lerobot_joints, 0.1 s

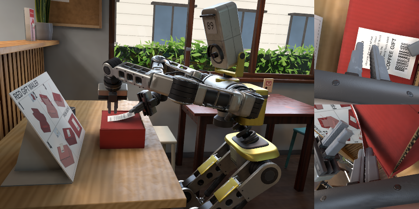R joints 110 38 -120 132 -1 -46 31, 459 3 106, 73 63 -26, -34 0 -94, 0. L joints 103 19 -92 63 -62 80 -46, 545 25 120, -1 -42 -91, -100 1 0, 13. Torso joints 226. Base. Camera 565 1104 424, -18 -95 -25, -98 17 5
{"right_j1.pos": 110.2, "right_j2.pos": 38.2, "right_j3.pos": -120.5, "right_j4.pos": 131.6, "right_j5.pos": -0.9, "right_j6.pos": -45.9, "right_j7.pos": 31.4, "right_grip.pos": 0, "left_j1.pos": 103.3, "left_j2.pos": 18.8, "left_j3.pos": -91.7, "left_j4.pos": 63.2, "left_j5.pos": -62.0, "left_j6.pos": 80.5, "left_j7.pos": -46.0, "left_grip.pos": 12, "t1.pos": 226.2, "forward.pos": 0.0, "left.pos": 0.0, "turn_left.pos": 0.0}

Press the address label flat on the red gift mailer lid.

{"right_j1.pos": 109.0, "right_j2.pos": 37.9, "right_j3.pos": -121.1, "right_j4.pos": 131.7, "right_j5.pos": -2.9, "right_j6.pos": -46.8, "right_j7.pos": 32.1, "right_grip.pos": 0, "left_j1.pos": 101.1, "left_j2.pos": 19.8, "left_j3.pos": -92.6, "left_j4.pos": 65.3, "left_j5.pos": -63.2, "left_j6.pos": 77.8, "left_j7.pos": -45.9, "left_grip.pos": 12, "t1.pos": 227.3, "forward.pos": 0.1, "left.pos": 0.1, "turn_left.pos": 0.0}
